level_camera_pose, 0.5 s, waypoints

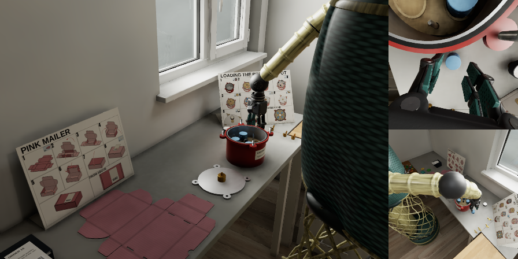R 297 719 1494, 0 100 -1, -61 1 80, 48. Base. Camera 810, 0 44 90, 100 0 0
R574680623500600499439501580048 B500500500

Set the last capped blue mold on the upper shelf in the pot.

R574693624500600499439501580048
